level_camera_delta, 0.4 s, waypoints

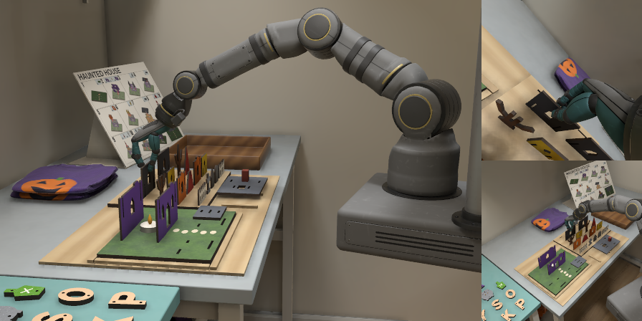R -219 337 1340, 0 100 0, -99 0 15, 1, tips 13 32 105, 18 44 106, 3 46 105. Base. Camera 415, 0 23 97, 100 1 0

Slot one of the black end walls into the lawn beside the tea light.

R500482500500500500499t501507497i499495498m500499499 B500500500
